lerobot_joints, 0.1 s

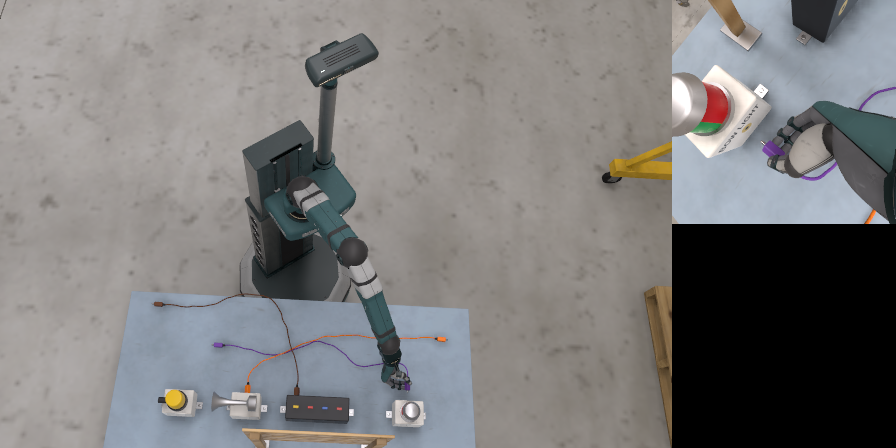R joints 3 62 74 19 125, 777 -22 887, 68 46 -58, -20 -65 -74, 12, tips 15 29 125, 24 58 125, 6 54 125. Torso joints 709. Base. Camera 878 -536 3116, -31 27 -91, 56 83 5
{"j1.pos": 3.3, "j2.pos": 62.4, "j3.pos": 74.0, "j4.pos": 18.6, "j5.pos": 124.8, "grip.pos": 12, "thumb_x.pos": 15.5, "thumb_y.pos": 29.3, "thumb_z.pos": 124.5, "index_x.pos": 23.9, "index_y.pos": 58.0, "index_z.pos": 124.9, "middle_x.pos": 5.9, "middle_y.pos": 54.2, "middle_z.pos": 125.1, "t1.pos": 709.1, "forward.pos": 0.0, "left.pos": 0.0, "turn_left.pos": 0.0}

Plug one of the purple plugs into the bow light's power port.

{"j1.pos": 3.4, "j2.pos": 62.7, "j3.pos": 73.5, "j4.pos": 18.4, "j5.pos": 124.9, "grip.pos": 0, "thumb_x.pos": 16.5, "thumb_y.pos": 42.3, "thumb_z.pos": 120.5, "index_x.pos": 22.9, "index_y.pos": 52.4, "index_z.pos": 123.7, "middle_x.pos": 5.5, "middle_y.pos": 46.7, "middle_z.pos": 121.3, "t1.pos": 709.1, "forward.pos": 0.0, "left.pos": 0.0, "turn_left.pos": 0.0}
